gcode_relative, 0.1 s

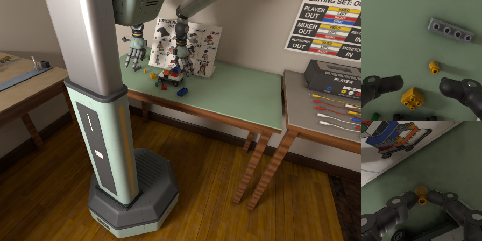R 479 -7 780, 0 -5 -100, -26 -96 5, 9, tips 0 -14 144, 23 79 145, 0 12 146, -23 81 144. L 342 198 816, 1 0 -100, 98 18 1, 36, tips 0 28 129, 23 -103 129, 0 -26 131, -23 -103 129. Base. Camera -510 -574 1299, 68 37 -63, 52 -85 7

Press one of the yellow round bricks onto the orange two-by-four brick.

T1 G91 G1 X-7.6 Y2.9 Z16.8 A0.0 B0.0 C3.7 S0.0
T2 G91 G1 X-0.3 Y-0.1 Z0.1 A0.0 B0.0 C0.0 S36.8
